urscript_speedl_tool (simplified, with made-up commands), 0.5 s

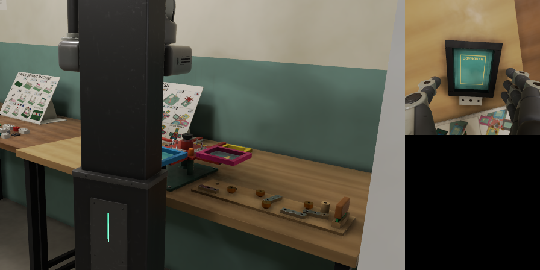R -425 414 1830, 0 100 0, -56 0 83, 141, tips 0 -83 176, 30 81 178, 0 81 178, -30 81 178. Base. Camera 1267, 1 22 97, 100 -5 0

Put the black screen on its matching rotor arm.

speedl(in_tool([0.002, -0.001, 0.051, -0.01, -0.01, 0.00]), a=5)
rq_move(19)
set_thumb([0.000, 0.000, 0.000])
set_index([0.000, 0.000, 0.000])
set_middle([0.000, 0.000, 0.000])
set_ring([0.000, 0.000, 0.000])
set_base([0.000, 0.000, 0.000])
